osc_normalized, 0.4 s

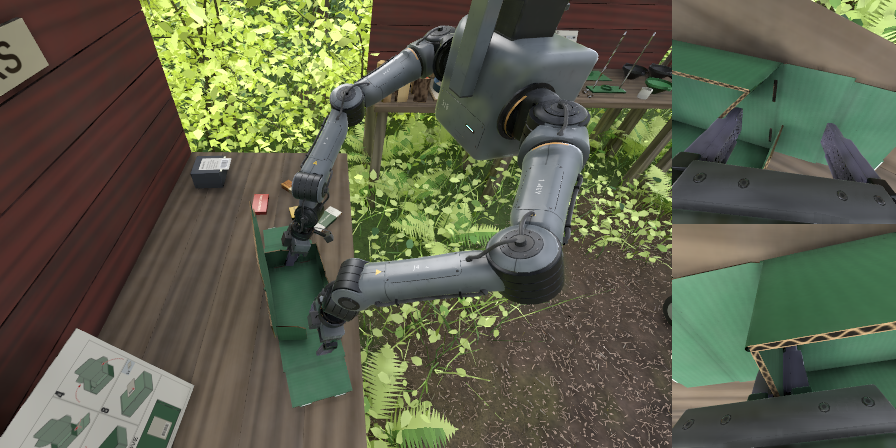R 592 58 19, 35 0 -94, -2 100 0, 7. L 554 330 54, 21 -21 -95, 3 98 -21, 94. Base. Camera 625 722 855, -19 -67 -72, -97 25 2

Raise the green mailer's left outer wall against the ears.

[0.000, 0.000, 0.000, 0.000, 0.000, 0.000, 1.00, 0.006, 0.175, -0.012, 0.000, 0.000, 0.000, -1.00, 0.000, 0.000, 0.000]
